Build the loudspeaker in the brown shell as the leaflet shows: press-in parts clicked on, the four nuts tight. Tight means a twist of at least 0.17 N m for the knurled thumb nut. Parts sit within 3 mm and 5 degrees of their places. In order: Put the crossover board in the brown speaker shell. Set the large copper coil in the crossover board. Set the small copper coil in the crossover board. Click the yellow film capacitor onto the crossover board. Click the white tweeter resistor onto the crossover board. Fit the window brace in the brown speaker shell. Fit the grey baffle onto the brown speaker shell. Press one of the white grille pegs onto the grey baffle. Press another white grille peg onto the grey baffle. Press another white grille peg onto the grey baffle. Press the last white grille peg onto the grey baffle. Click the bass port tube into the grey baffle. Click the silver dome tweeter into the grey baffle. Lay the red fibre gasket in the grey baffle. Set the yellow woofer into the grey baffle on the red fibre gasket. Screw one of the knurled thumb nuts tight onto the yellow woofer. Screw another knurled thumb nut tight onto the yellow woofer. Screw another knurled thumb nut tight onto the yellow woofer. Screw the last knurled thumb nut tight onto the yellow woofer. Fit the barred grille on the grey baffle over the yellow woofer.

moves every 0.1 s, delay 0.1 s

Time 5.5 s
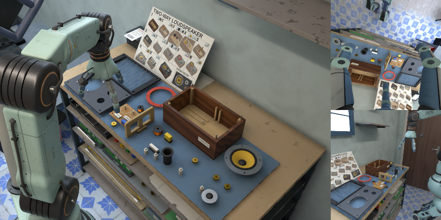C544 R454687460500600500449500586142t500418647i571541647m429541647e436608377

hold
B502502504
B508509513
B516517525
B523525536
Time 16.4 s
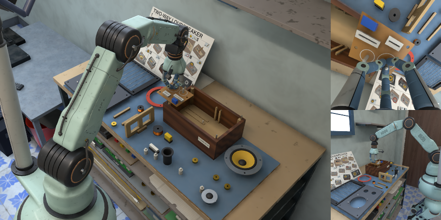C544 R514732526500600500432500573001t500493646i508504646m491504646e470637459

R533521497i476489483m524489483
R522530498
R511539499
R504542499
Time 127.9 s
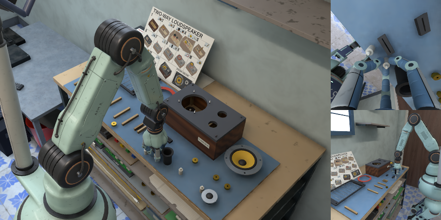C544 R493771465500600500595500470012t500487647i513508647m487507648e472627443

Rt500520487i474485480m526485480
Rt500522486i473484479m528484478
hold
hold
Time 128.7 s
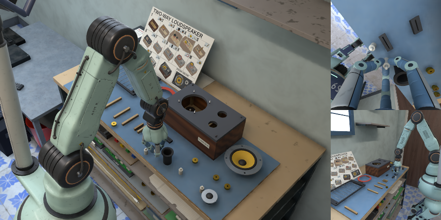C544 R493762465500600500595500470009t500489646i511507646m489506646e468623440

R503449505
R506452510
R511462520
R516473530
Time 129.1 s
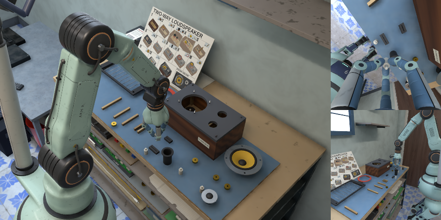C544 R494741468501600500595499470009t500489646i511507646m489506646e455614427

R521484541
R523493547
R524498548
R525498549
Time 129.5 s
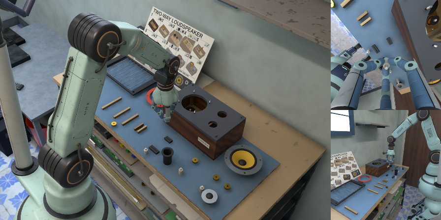C544 R503735485500600499595500470009t500489646i511507646m489506646e459617433

R526498549
R525498549
R524498549
R525498550
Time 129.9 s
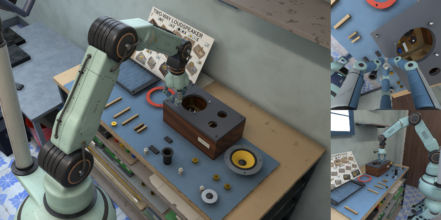C544 R514733507500600499595500470009t500489646i511507646m489506646e467627446

R525498549
R525498549
R525498549
R525499547
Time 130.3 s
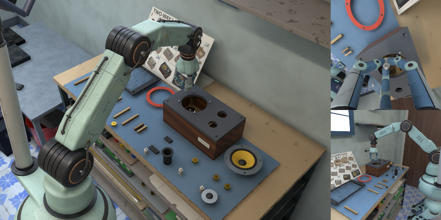C544 R523732525500600499595500470009t500489646i511507646m489506646e475642460

R520506538
R513512527
R507510514
R503506504
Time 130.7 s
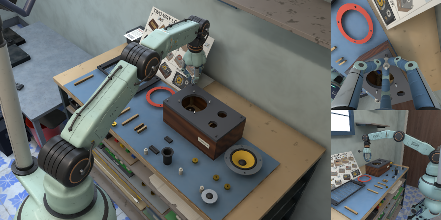C544 R532735542500600499595500470009t500489646i511507646m489506646e482664472

R501503500
R500501500
hold
hold
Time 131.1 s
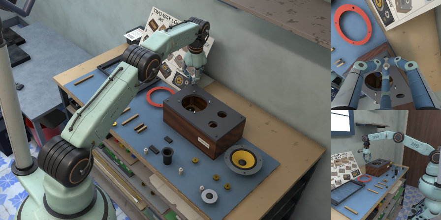C544 R532736543500600500595500470009t500489646i511507646m489506646e482666473

hold
R499501500
R497503500499500500500
R498506500498500500500
R499509500
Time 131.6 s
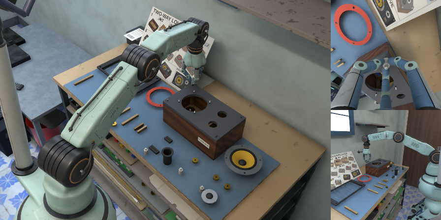C544 R532737543500600499595499470009t500489646i511507646m489506646e482666473

R500509500
R500510500
R500513500
R500514500
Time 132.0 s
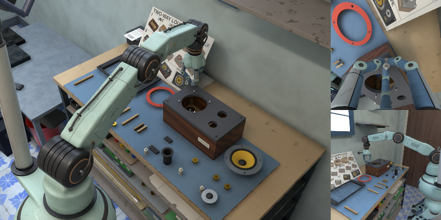C544 R532739543501600498595499470009t500489645i511507645m489506646e482667474

R500516500
R500515500
hold
hold
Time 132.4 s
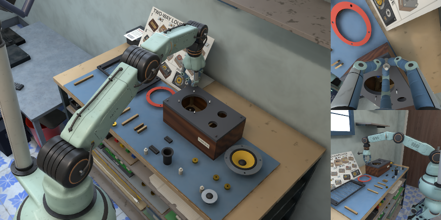C544 R532740543501600499595499470009t500489645i511507645m489506645e482667474

R500511500
R500507500
R500503501
R500500501
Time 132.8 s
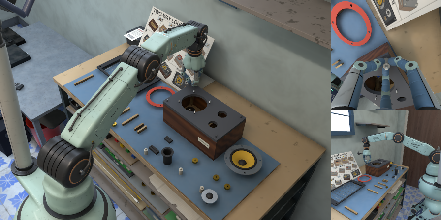C544 R532740543501600498595499470009t500489645i511507645m489506646e482667474

R500499500
R500499500
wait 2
R500501500
R500503500t500516491i480488486m521488485
Rt500505497i493496496m508496496
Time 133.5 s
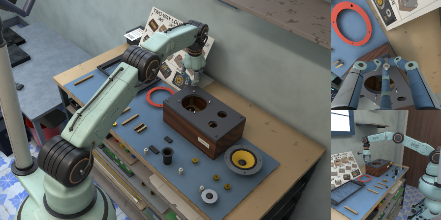C544 R532740543500600498595499470009t500489645i511507645m489506646e482667474

Rt500499500i501500500m499500500
Rt500497500i502501500m498501500
Rt500495500i504502500m496502500
Rt500493500i505503500m495503500
Rt500494501i505502501
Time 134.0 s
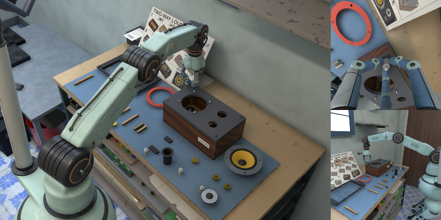C544 R532741543500600498595499470017t500484646i515509646m485508646e482668474

Rt500497501i502501501
R500498500
R500487500
R499474499t500498500i502501500m499501500
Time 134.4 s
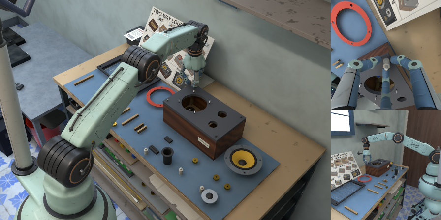C544 R532740543500600498595499470025t500480646i518511647m482510646e482668474

R496468494500498500500
R491471486500495500500t500498500
R482486475500492500500
R475502464500489500500
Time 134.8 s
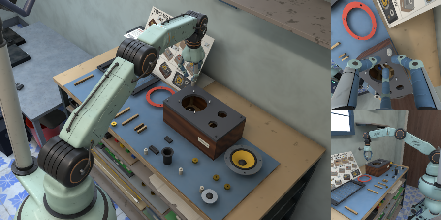C544 R529728538501600498597499475028t500478646i519512647m481511646e480659470

R471510458500487501500
R470512456500487501500
R470512456500487501500
R470512457500487501500
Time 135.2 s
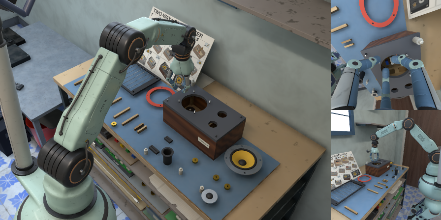C544 R517732521501600499600499494029t500478647i520512647m481511646e472637458

R470512457499487501500
R470513457499486500500
R471512457500486500500
R471512457500487501500
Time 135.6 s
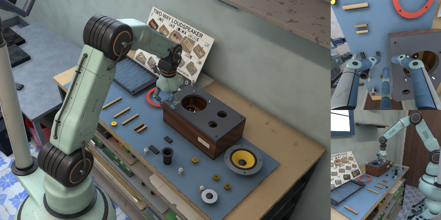C544 R505737505501600500599499512029t500478647i520512647m481511646e464625447

R471512458499487501500
R470512457499487501500
R470512457500487501500
R472513459500487500500
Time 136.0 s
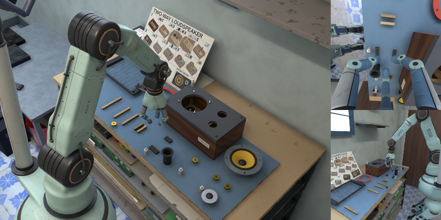C544 R491743484500600500594500534029t500478647i520512647m481511646e458618437

R477520467499490500500
R483528476499493501500
R491534488500496501500
R497534496
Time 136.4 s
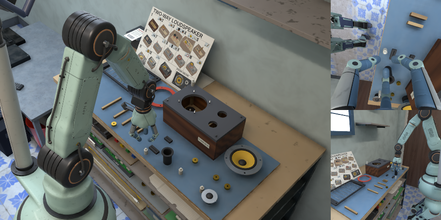C544 R482753471500600500589500546029t500478647i520512647m481511646e456616433

R500524499
R500511500
R500503500
hold
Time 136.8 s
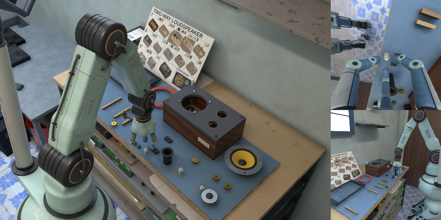C544 R482761471500600500588500547029t500478647i520512647m481511646e461621440

hold
R501509501
R502517501499500499500
R501521500
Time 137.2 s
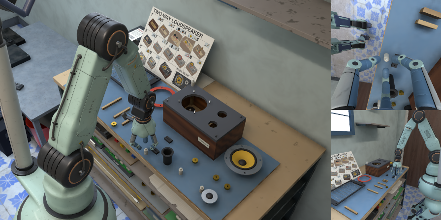C544 R482764471500600500588500547029t500478647i520512647m481511646e462622441

R500519500
R500513500
R500507500
hold
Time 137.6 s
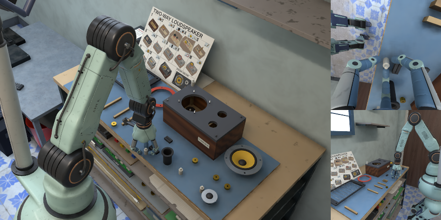C544 R483771471501600499588500547029t500478647i520512647m481511646e466627447

hold
hold
Rt500505500i496497500m504498500
hold
Rt500505500i496497500
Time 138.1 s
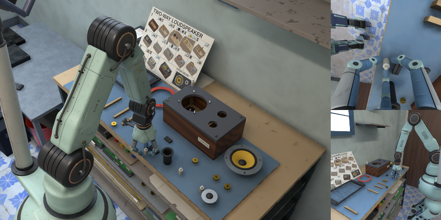C544 R482771471501600500588499547025t500480647i518510647m483510646e466627448

Rt500505500i495498500m504498500
Rt500505500i495498500m504498500
Rt500505500i495498500m504498500
Rt500505500i495497500m504497500
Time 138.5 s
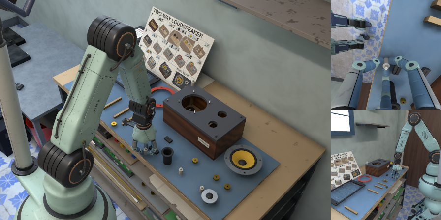C544 R482771471501600500588499547014t500486647i513508647m487508647e466627448

Rt500504498i494496497m505497497
Rt500512493i483490489m516490490
Rt500520487i474485480m526485481
Rt500522486i473484478m527485479
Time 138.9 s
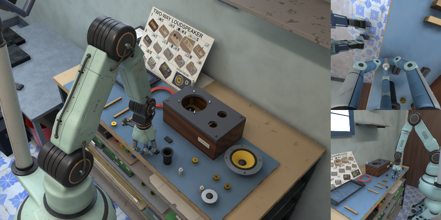C544 R482771471501600500588499547010t500488646i511507647m488507646e466627448

hold
Ri474484479
hold
hold
R501488503
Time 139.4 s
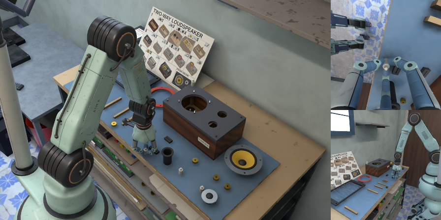C544 R482771471501600500588499547009t500489646i511507646m488507646e466627448

R504477507
R509472519
R515473531
R518472539
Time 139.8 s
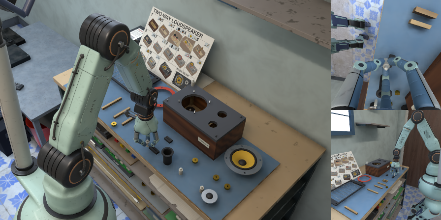C544 R485762477501600500588499547009t500489646i511507646m488507646e463623444

R519472540
R519471540
R519471540
R519471540
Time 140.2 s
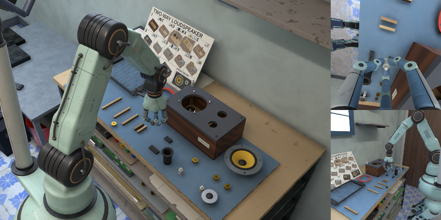C544 R493749494501600499588500547009t500489646i511507646m488507646e462623444

R519472539
R518473538
R517475536
R513487527
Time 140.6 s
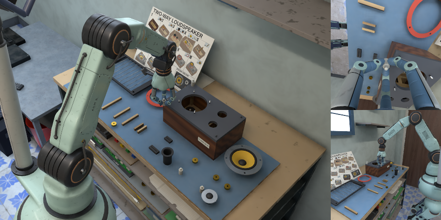C544 R501737510501600499589500547009t500489646i511507646m488507646e463626449

R508501517
R504506508
R502505502
R500504500
